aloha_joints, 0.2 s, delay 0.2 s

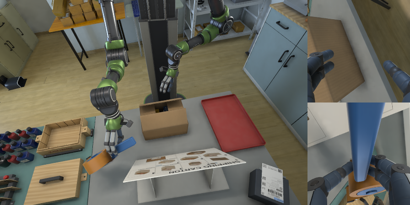R joints -9 22 87 5 -98 14, 714 -117 991, 77 4 -64, 64 -13 76, 15, tips 0 -16 143, 12 17 146, -12 16 147. L joints -53 -38 126 -2 -83 28, 264 62 865, 64 -30 -71, -64 30 -71, 87, tips 0 53 145, 12 -52 147, -12 -52 147. Torso joints 701. Base. Camera 925 136 1611, -59 -15 -79, -11 99 -11
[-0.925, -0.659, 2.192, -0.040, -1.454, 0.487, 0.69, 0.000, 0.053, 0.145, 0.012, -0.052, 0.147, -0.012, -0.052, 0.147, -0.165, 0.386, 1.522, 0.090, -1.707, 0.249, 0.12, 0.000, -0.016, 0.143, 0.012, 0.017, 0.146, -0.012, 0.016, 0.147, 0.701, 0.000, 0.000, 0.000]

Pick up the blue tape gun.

[-0.927, -0.660, 2.193, -0.040, -1.454, 0.489, 0.69, 0.000, 0.053, 0.145, 0.012, -0.051, 0.147, -0.012, -0.051, 0.147, -0.171, 0.382, 1.530, 0.076, -1.706, 0.250, 0.00, 0.000, 0.012, 0.130, 0.012, -0.011, 0.132, -0.012, -0.012, 0.132, 0.698, 0.000, 0.000, 0.000]
